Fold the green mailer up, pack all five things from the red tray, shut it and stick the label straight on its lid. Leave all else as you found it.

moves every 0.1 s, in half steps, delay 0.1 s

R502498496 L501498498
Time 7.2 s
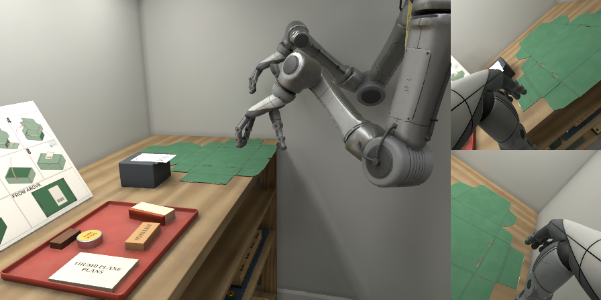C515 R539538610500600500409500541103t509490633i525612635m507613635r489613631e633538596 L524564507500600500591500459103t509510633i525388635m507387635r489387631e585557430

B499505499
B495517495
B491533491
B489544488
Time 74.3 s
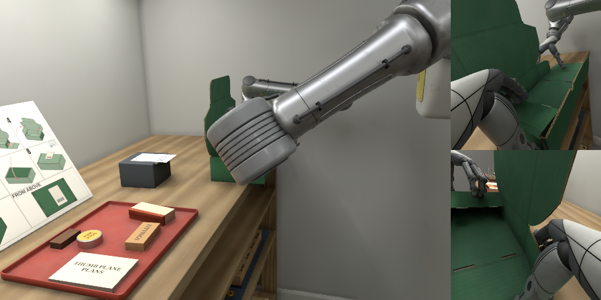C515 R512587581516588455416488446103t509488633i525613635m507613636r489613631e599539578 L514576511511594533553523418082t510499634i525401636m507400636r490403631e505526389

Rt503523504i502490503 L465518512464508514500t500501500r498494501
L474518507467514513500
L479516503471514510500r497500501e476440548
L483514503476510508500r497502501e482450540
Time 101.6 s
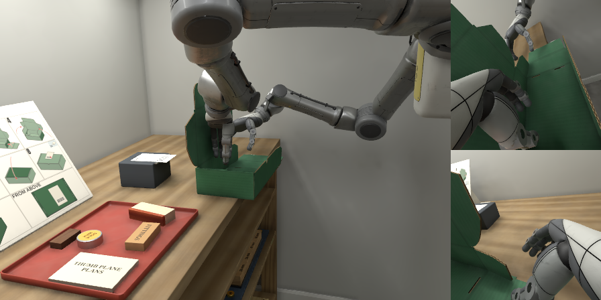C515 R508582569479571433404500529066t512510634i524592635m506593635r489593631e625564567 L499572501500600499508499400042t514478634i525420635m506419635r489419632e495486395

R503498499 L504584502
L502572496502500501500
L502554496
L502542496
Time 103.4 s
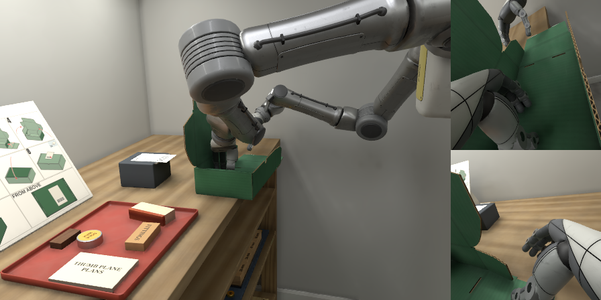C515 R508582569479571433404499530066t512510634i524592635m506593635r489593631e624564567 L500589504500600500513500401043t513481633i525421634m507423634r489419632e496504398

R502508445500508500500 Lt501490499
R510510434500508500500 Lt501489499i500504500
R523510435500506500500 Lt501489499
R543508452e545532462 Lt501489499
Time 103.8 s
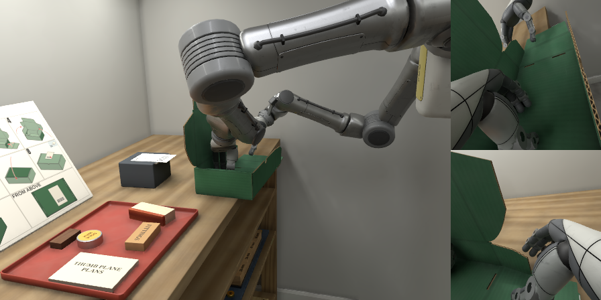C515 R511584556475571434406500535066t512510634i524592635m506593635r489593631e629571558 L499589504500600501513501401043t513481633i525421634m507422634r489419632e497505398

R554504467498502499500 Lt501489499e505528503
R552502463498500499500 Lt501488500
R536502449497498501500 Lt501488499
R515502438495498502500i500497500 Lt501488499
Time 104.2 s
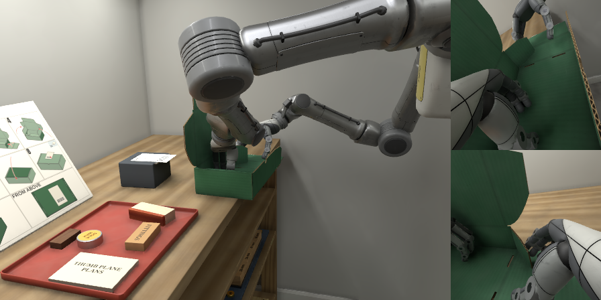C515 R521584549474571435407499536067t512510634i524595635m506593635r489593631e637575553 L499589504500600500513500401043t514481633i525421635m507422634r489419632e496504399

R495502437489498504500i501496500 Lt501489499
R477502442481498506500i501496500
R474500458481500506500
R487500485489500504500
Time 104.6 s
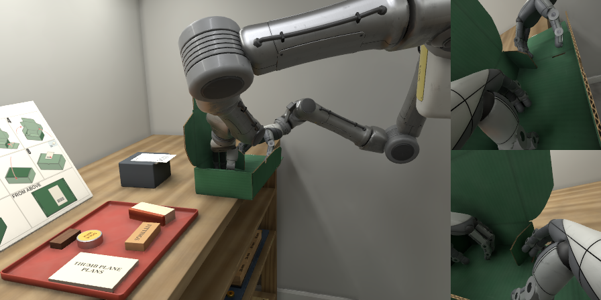C515 R519584536472563428407499536065t512510634i525591635m506593635r489593631e639579545 L499589504500600500513500401043t514481633i525421635m507422634r489419632e496504399

R510500520504502497500
R531494560523510489500
R542488583536522482500i500501500
R544484588541536480500i500502500
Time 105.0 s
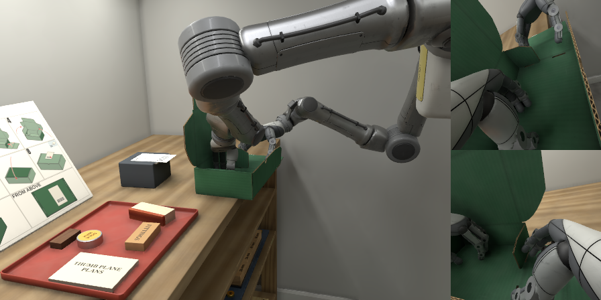C515 R523583543471570435409500541065t512510634i525590635m506593635r489593631e640578546 L499589504500600500513500401043t514481633i525421635m507422634r489419632e496504399

R539484579539550479500
R535484564532560485500
R543490544525560490500
R569508509519546494500
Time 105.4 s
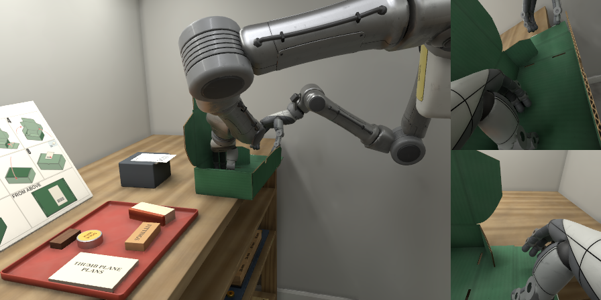C515 R531580560462587468430497572066t512510634i525592635m506593635r489593631e643580543 L499589504500600500513500401043t514481633i525421634m507422634r489419632e496504399

R573520478511528496500
R542520451505512498500e546508465
R498516445e512502490
R464510464e475502497
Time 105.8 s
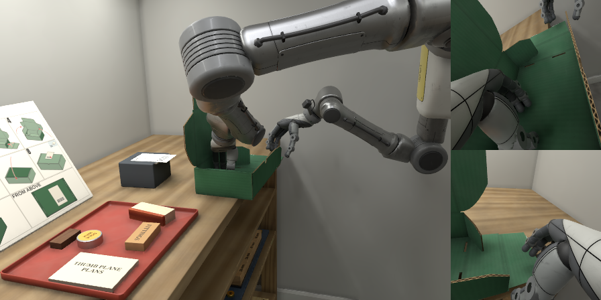C515 R542583555459589481444492583066t512510634i525592635m506593635r489593631e652583530 L500589504500600501513501401043t514480633i525421635m507422634r489419632e496504399

R448504488e454498511
R441502502e448492528
R439500506498500499500e449490535
R442500496e449490526
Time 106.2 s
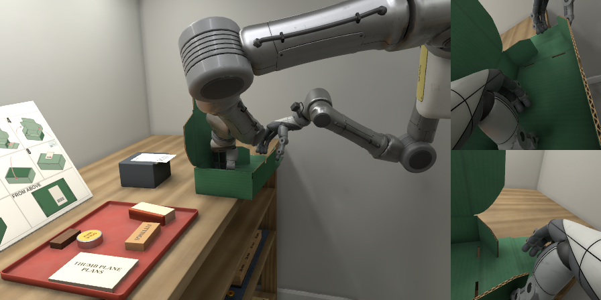C515 R531584552460590481444493583067t512509634i525592635m506593635r489593631e645583533 L499589504500600500513500401043t514481633i525421635m507422634r489419632e496504399

R444500482498498499500e451492509
R449500468e454492507
R459502460499494497500t500502500e462492508
R475502461501482494500
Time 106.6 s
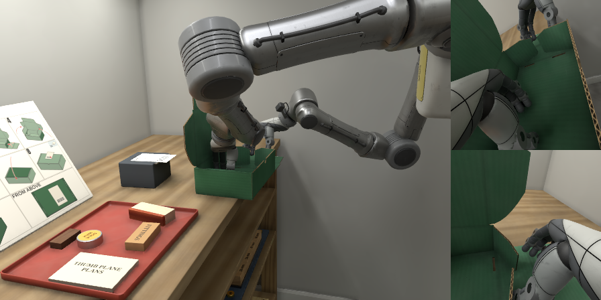C515 R520584547461590479443494582067t512509634i525592635m506593635r489593631e634581536 L499589504500600500513500401043t514481633i525421635m507422634r489419632e496504399

R484502465503472490500
R488502470504468491500
R490504471504468491500
R491504469504468491500
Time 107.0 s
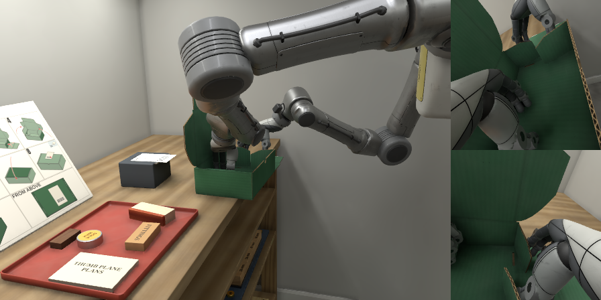C515 R517585540472593475427496568064t512511634i525592635m506593635r489593631e629579541 L499589504500600500513500401043t514481633i525421635m507422634r489419632e496504399

R490504466504470491500
R485504462504474493500t500498500
R483506458501482494500
R482506455500490496500t500498500
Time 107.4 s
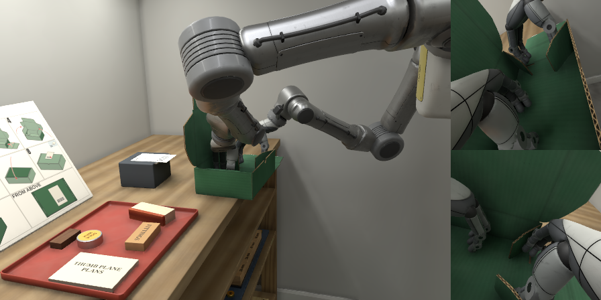C515 R515586532483595474415499552065t512511634i525592635m506593635r489593631e625576546 L499589504500600500513500401043t514481633i525421634m507422634r489419632e496504399

R485506462t500498500
R492502480
R496498494
Rt500498500
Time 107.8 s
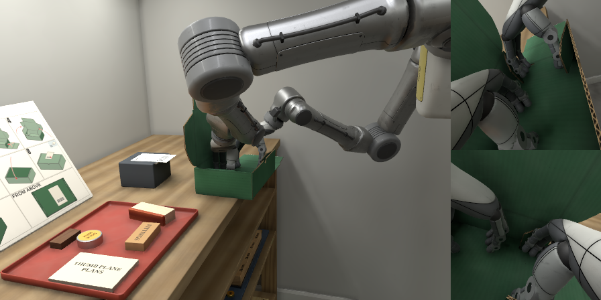C515 R513586526485595473413500550066t512510634i525592635m506593635r489593631e621576543 L499589504500600501513501401043t514481633i525421635m507422634r489419632e496504399

R499498502
R499498502i500501500
R499496502
hold
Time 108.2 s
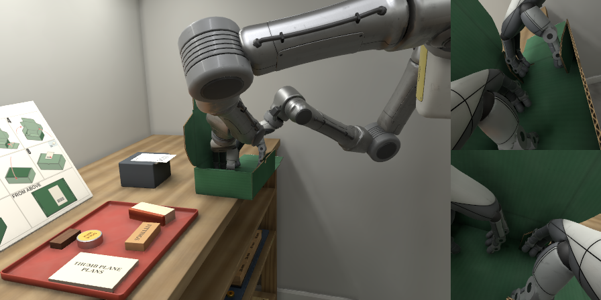C515 R513586526485595473413500550067t512509634i525592635m506593635r489593631e621576543 L499589504500600501513500401043t514481633i525421635m507422634r489419632e496504399

R497498501
R497498501
Rt500500501i500502501
R500498500
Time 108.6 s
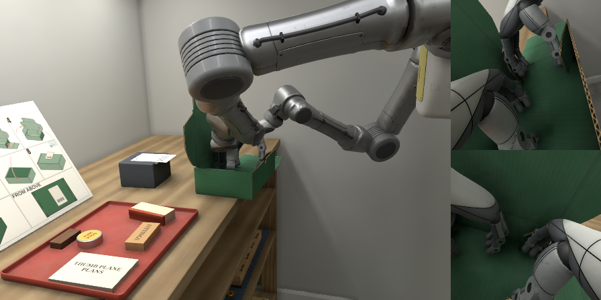C515 R513585526485595473413500550067t512509634i525592635m506593635r489593631e621576543 L499589504500600501513500401043t514481633i525421635m507422634r489419632e496504399

R500496500
Rt500501500m500499500
R497498501t500509499i500495499m500497500
R497498501t501516498i499491499m500495499
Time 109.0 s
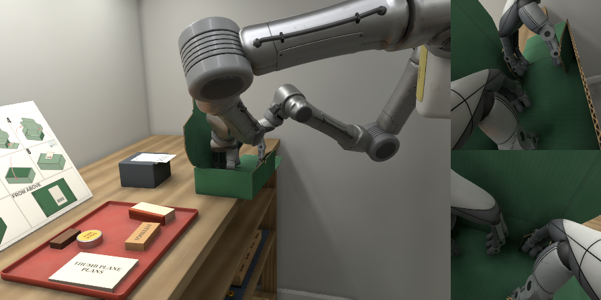C515 R513584526485595473413500550066t512510635i525593636m506592635r489593631e620576543 L499589504500600501513500401043t514481633i525421635m507422634r489419632e496504399

Rt501517498i500490499m500495499
R500498500t500507499i500496500m500498500
R500498500t498497500i500502500m500501500
R497498501t498491500i500505500m500503500
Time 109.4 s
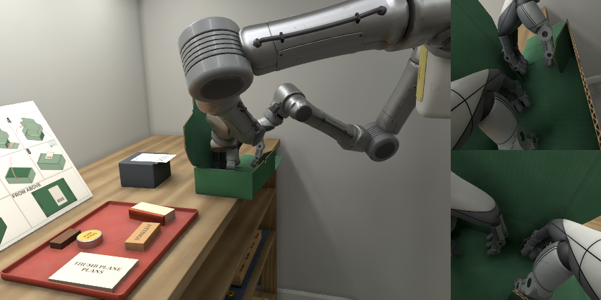C515 R513583525485595473413500550043t515526633i524583635m506587635r489593631e620576543 L499589504500600500513500401043t514481633i525421635m507422634r489419632e496504399

R501498507t498491500i500505500m500503500e502496510
R508502524t498492500i501504500e513496520
R516504541i501503500e523496527
R519502556t499495501i500503500m500501501
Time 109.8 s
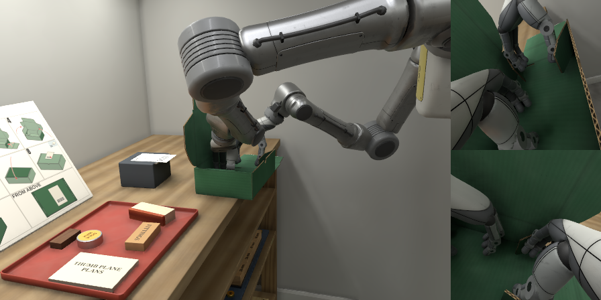C515 R515583530485595473413500550058t513515633i525588635m506590635r489593631e622575547 L499589504500600501513501401043t514481633i525421635m507422634r489419632e496504399

R523498567
R526490573i500502500
R526484573t500499500i501500500m500499500r500498500
R523484562t500498500i500502500m500501500r500499500
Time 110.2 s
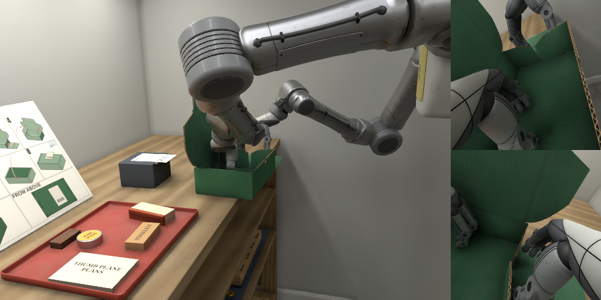C515 R520582543484595473413500550063t512512634i525591635m506591636r489593631e627573553 L499589504500600501513501401043t514481633i525421635m507422634r489419632e496504399

R516490546r500501500
R506494523t500498500i500501500r500501500
hold
hold
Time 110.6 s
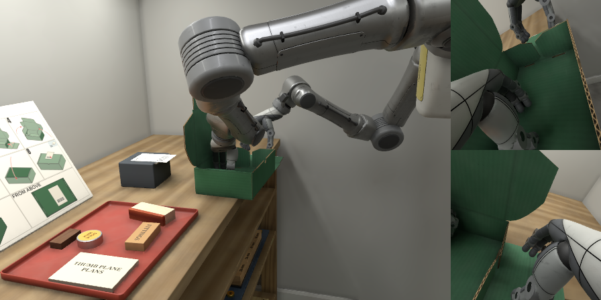C515 R523580551485595473413500550065t512510634i525592635m506592636r489593631e631571558 L499589504500600500513500401043t514481633i525421635m507422634r489419632e496504399

R497502501
hold
hold
R499504502
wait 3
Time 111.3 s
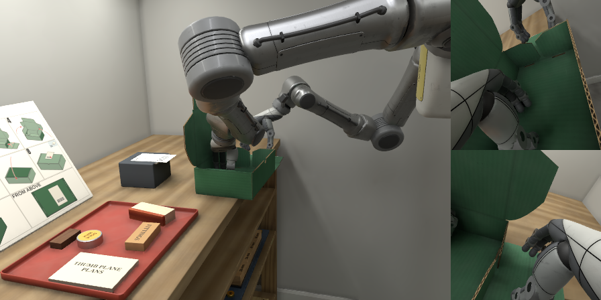C515 R523580551485595473413500550066t512510634i525592635m506592636r489593631e631571558 L499589504500600500513500401043t514481633i525421635m507422634r489419632e496504399

R515504501488498505500t500502500i500497500m500497500r500497500
R535508502477496511500t501504500i500495500m500495500r500495500
R556510503464494518500i500495500m500495500r500495500
R570512503454494522500t501504500i500495500m500495500r500495500
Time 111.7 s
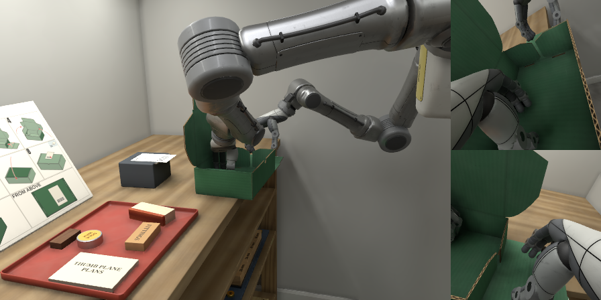C515 R528581550480591462412501548060t512512634i525588635m506589636r489589631e638573558 L499589504500600500513500401043t514481633i525421635m507422634r489419632e496504399

R581516504446492525500t501504500i500495500m500495500r500495500
R586518502442490527500t501504500
R590520502439490528500t500501500i500499500m500499500
R589522501438492527500t500507499i499496499m500497499
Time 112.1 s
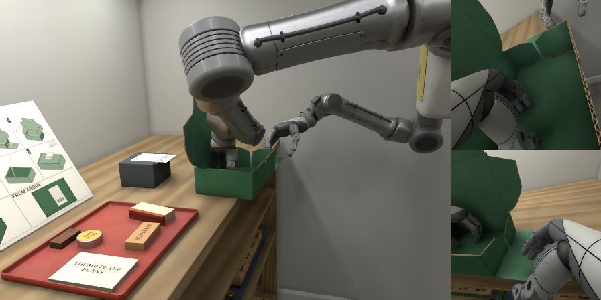C515 R545583549469564430409501541050t513517634i525583635m506583636r489584631e663574555 L499589504500600500513500401043t514481633i525421635m507422634r489419632e496504399

R578530500439496528500t500502500i499500500m500500499e581492466
R565542499439502528500i500501500e548514439
R538562496441512529500m500501500e508536410
R510580494444520528500t500499500
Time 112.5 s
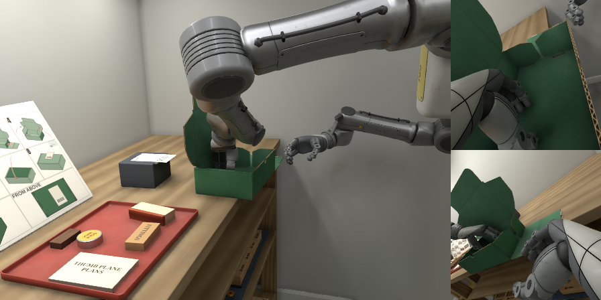C515 R561588548460521411409500540047t513519634i524583635m506583635r489583631e681572547 L499589504500600500513500401043t514481633i525421635m507422634r489419632e496504399

R486580493452524525500
R473566496461524521500
R461540503474518512500
R450516511488512505500
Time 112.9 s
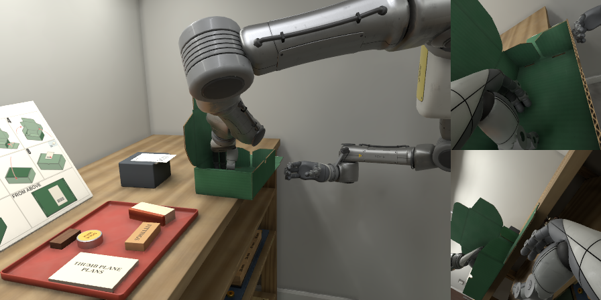C515 R557602547445483418417499556048t513519634i525583635m506583635r489583631e672581527 L499589504500600500513500401043t514481633i525421635m507422634r489419632e496504399

R451502514495510502500e468504511
R460498514497508501500e485498522
R479500507e495498515
R490500502501502498500e500498504
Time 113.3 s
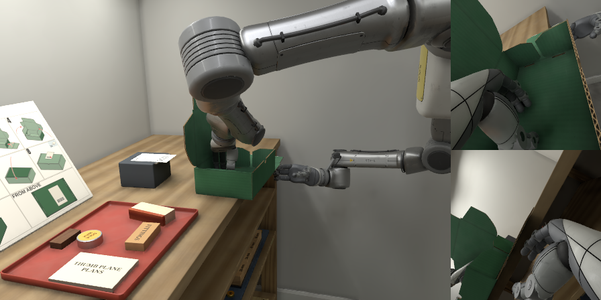C515 R548602550441479422421499561048t513519634i525583635m506583635r489583631e664583528 L499589504500600500513500401043t514481633i525421635m507422634r489419632e496504399

hold
hold
hold
hold
R497476501503500499500
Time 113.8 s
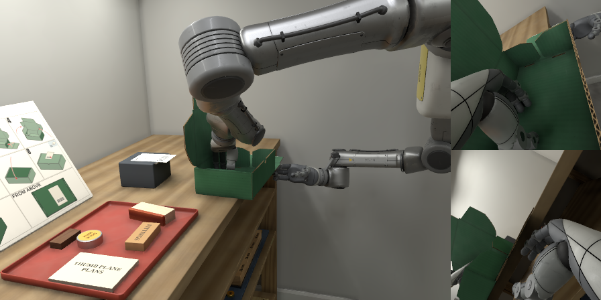C515 R547602550440479423421500562048t513519634i525583635m506583635r489583631e664583528 L499589504500600500513500401043t514481633i525421635m507422634r489419632e496504399

R497450501508500497500
R495432497518500495500
R490424493525498494500
R482432491530490497500
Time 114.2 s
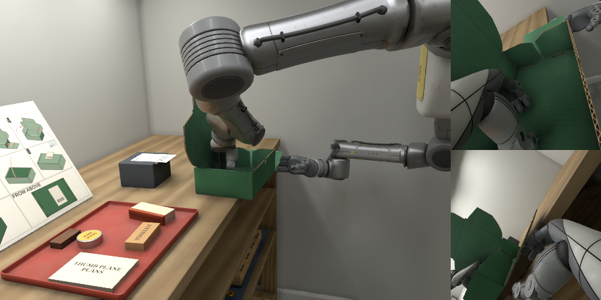C515 R547593550440486422421497561048t513519634i525583635m506583635r489583631e669581531 L499589504500600500513500401043t514481633i525421635m507422634r489419632e496504399

R472448493535480502500
R465460494537476502500i501501501
R461466492536476504500
R457470488536474509500
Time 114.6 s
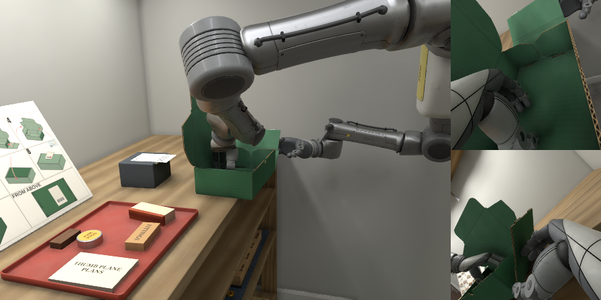C515 R543582548449507414414484549047t513519634i524582635m506583635r489583631e669577544 L499589504500600500513500401043t514481633i525421634m507422634r489419632e496504399

R455474487534476512500
R456478485534490517500i501502500
R460480482532506520500
R466482479529516523500e493514474
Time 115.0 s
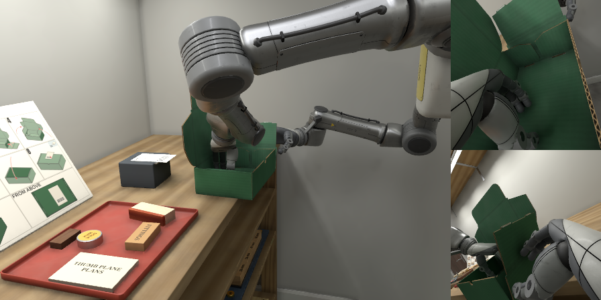C515 R534577545461526412411466530047t513519634i525582636m506583635r489583631e658575553 L499589504500600500513500401043t513481633i525421634m507423634r489419632e496503399

R469484478527522527500i500502500e497518461
R469486481525520526500i500502500
R473488482525512521500i500502500
R481490484524494514500
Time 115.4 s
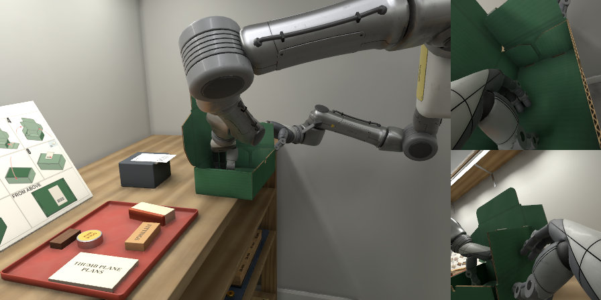C515 R527573542444535425423444531048t513519634i525583635m506583635r489583631e656578547 L499589504500600500513500401043t514481633i525421634m507422634r489419632e496504399

R486492487521478503500
R489494490520470496500
R491494491520466496500
R494494490519466498500
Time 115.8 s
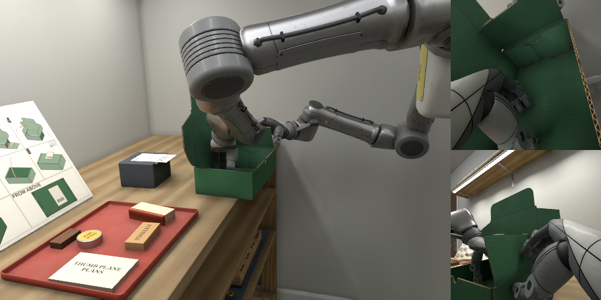C515 R524572539451544425424436512049t513519634i525584635m506583635r489583631e650576552 L499589504500600500513500401043t513481633i525421634m507422634r489419632e496504399

R495496488518464500500i500499500
R496500489516464503500 Lt501489499
R496502489513462506500 Lt501489499
R497502487511462505500i500499500m501501502 Lt501489499
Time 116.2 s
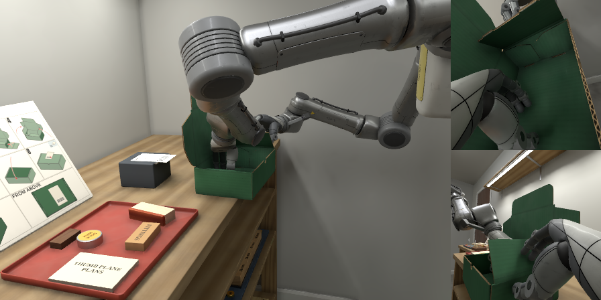C515 R524571538470554421425435484048t513519634i525584635m506582634r489583631e640570562 L499589504500600500513500401043t513481633i525421634m507423634r489419632e496503399

R497504487511462505500
R498504486513462506500
R498504486513462504500
R497506487520466501500
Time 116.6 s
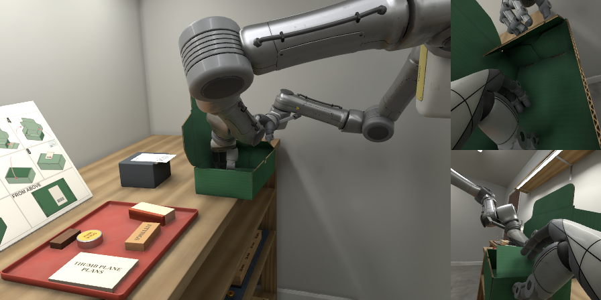C515 R525571535488559420437433460048t513519634i525583635m507583636r489583631e628565567 L499589504500600500513500401043t513481633i525421634m507423634r489419632e496504399

R497510487525470499500
R498510486528472498500m500500499
R500510487530476499500 Lt501489499
R497510487533486501500 Lt501489499
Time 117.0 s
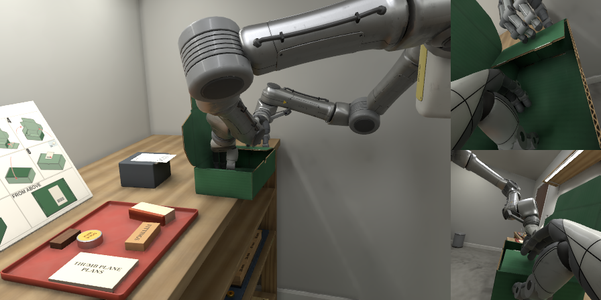C515 R526573533505571430449441437048t513519634i525583635m507583636r489584631e617558571 L499589504500600500513500401043t513481633i525421634m507422634r489419632e496504399

R496510489535496502500 Lt501489499
R495512493536506504500 Lt501489499
R492512494537510507500 Lt501489499
R489514495535512506500 Lt501489500
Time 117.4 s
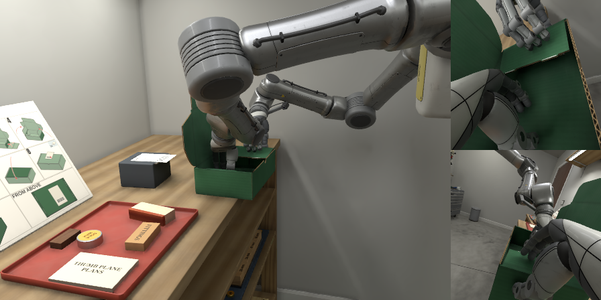C515 R525576532506587451453459422048t513519634i525583635m507583635r489584631e616555574 L499589504500600501513501401043t514481633i525421634m507422634r489419632e496504399

R487514498535514506500
R481516502535516506500
R478518505533518505500m499499501r499498500
R477518506530516503500m499498501
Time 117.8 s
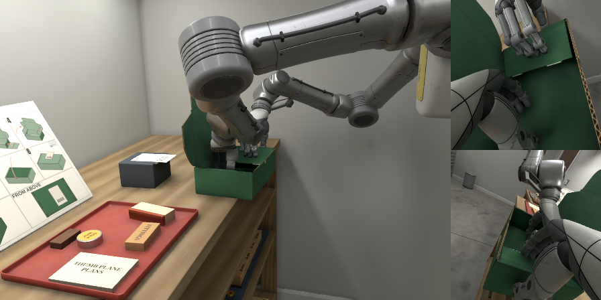C515 R522579532498597475447478418049t513519634i525583635m507584635r489584631e618554575 L499589504500600500513500401042t514480633i525421635m507422634r489419632e496503399

R479516506525512503500
R487510505516508503500m499497500 Lt501490499i499504500
Lt501491499
Lt501491499
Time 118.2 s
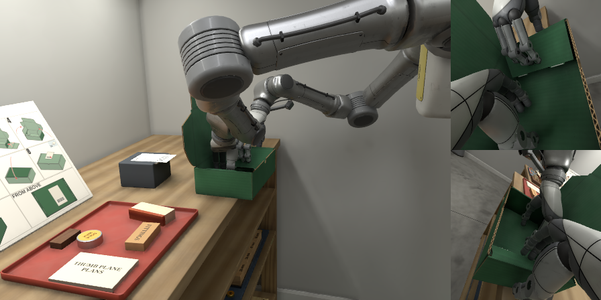C515 R518581534494600493440491421048t513519634i525583635m506584636r488584631e616554575 L499589504500600500513500401042t514480633i525421635m507422634r489419632e496503399

Rm500498499 Lt501491499
R498504504501498498500t500502500i500498500 Lt501490499
R496506507510490494500t501505500i500495500r501500500
R492508512520480487500i500495500m500499500
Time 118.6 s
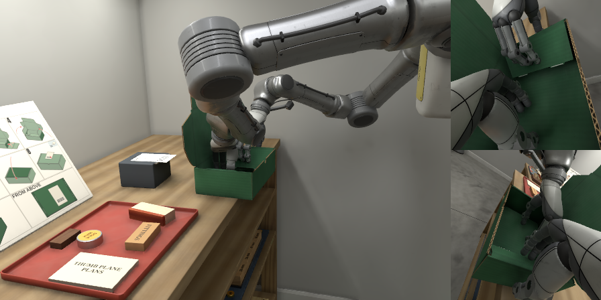C515 R518582534495600494441492420047t513520634i525582635m506584636r488584631e616554575 L500589504500600501513501401043t514481633i525421635m506422634r489419632e496503399

R490508515523476485500t501504500i500495500
R490508515522476486500t501503500i500499500
R490506515522476486500t501503500
R491506513520476487500t501503500i499500500
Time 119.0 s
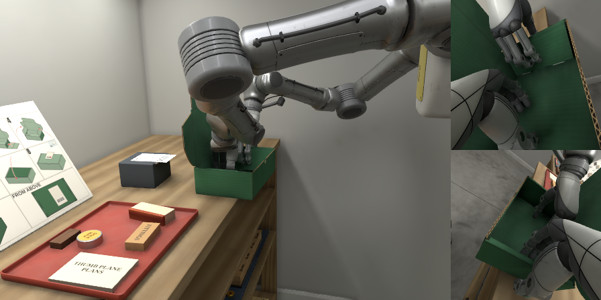C515 R517583538504599511456511411040t514525634i525580636m506583636r489584631e607547577 L500589504500600501513501401043t514481633i525421635m506422634r489419632e496503399

R493508510507484495500t500503501
R497510505495496502500t500503501
R500514504487500505500t501504500 Lt501489500i500505500
R500514504484500505500t501506500i500498500
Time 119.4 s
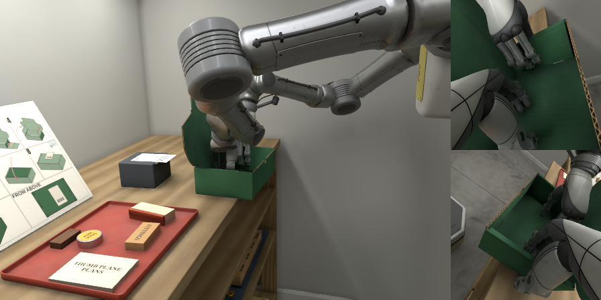C515 R516584539505599514464515408038t515528635i525582636m506583636r489584631e602543577 L500589504500600501513501401043t514480633i525420635m507422634r489419632e496504399

R499510502489500504500 Lt501489500
R499508502494502504500t501504500 Lt501489499
R500504500495502502500t501504500 Lt501490499
R500502500496500500500t501504500 Lt501490499i499504500
